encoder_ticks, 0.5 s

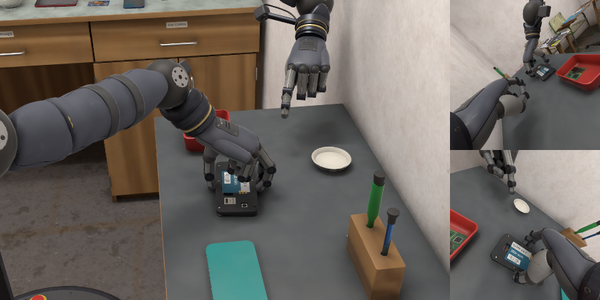R joints 24 27 -65 96 -1 -62 65, 470 -78 897, 1 2 -100, 100 8 1, 64, tips 16 7 125, 24 86 125, 7 86 126, -10 43 56, -22 42 51. L joints 59 16 -93 27 -30 69 64, 571 100 939, -4 -34 -94, 12 93 -34, 0, tips 32 -78 94, 29 -110 121, 5 -41 64, -10 -38 59, -22 -37 55. Torso joints 920. Base. Camera 509 -868 1489, -6 83 -56, 100 7 -1
2316,2357,1307,3138,2040,1338,2791,64,16,7,125,24,86,125,7,86,126,-10,43,56,-22,42,51,2717,2233,990,2351,1702,2835,2781,0,32,-78,94,29,-110,121,5,-41,64,-10,-38,59,-22,-37,55,920,0,0,2048

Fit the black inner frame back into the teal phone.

2315,2376,1303,3150,2051,1356,2775,49,16,19,124,23,79,125,6,80,125,-10,43,56,-21,41,51,2717,2233,990,2352,1702,2835,2781,0,32,-78,94,29,-109,121,5,-41,64,-10,-38,60,-22,-37,55,920,0,0,2048
